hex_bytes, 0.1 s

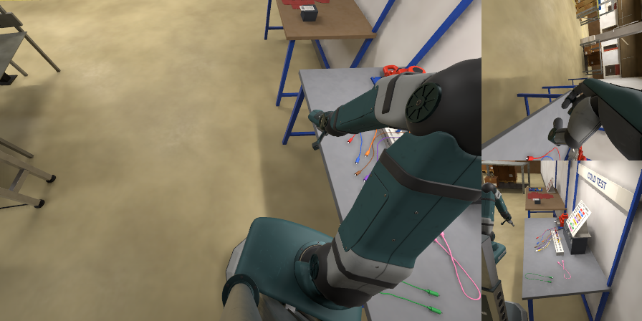R 324 619 489, 50 85 18, -43 6 90, 13, tips 17 27 106, 17 67 108, 6 43 74. Base. Head 21 61. Camera 840, 0 88 48, 100 0 0

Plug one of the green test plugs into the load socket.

8027FE7FC800800800DD480080080080080080080080080068D8007FD800800
